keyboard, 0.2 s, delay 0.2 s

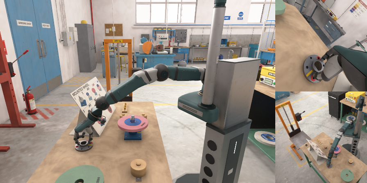R -291 547 802, -1 100 0, -96 -1 -28, 25, tips 14 19 124, 15 74 125, 6 44 71. Base. Camera 572, 0 31 95, 100 0 0

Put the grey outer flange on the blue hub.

> r1 k2 e3 l1 x1 thumb -1 -2 0 index -1 3 1
